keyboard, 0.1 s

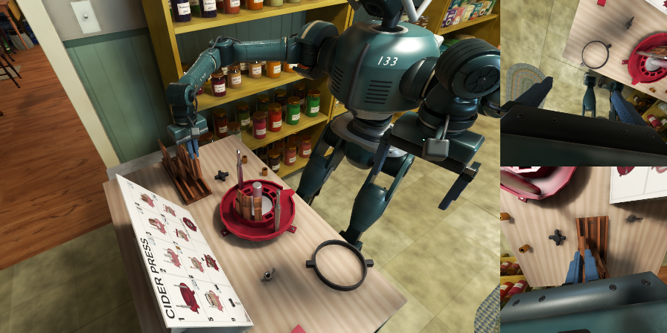R -204 521 661, 0 100 0, -75 0 -66, 6. L 277 343 331, 0 100 0, -68 0 74, 110. Base. Camera 1438, -2 66 75, 100 4 0

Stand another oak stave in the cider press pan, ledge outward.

R> d10 r8 s10 q10 x6
